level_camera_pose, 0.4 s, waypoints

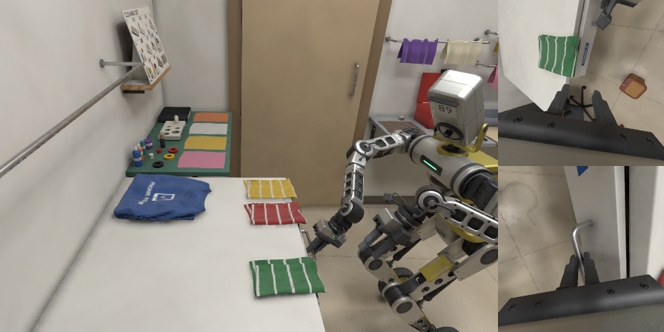R 246 824 879, -57 82 -2, -82 -57 -3, 12. L 348 623 667, -57 82 -2, 82 57 2, 43. Base. Camera 1526, 1 48 88, 100 -2 0
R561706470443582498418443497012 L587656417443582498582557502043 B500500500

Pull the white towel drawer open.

R602706471456590498410456497000
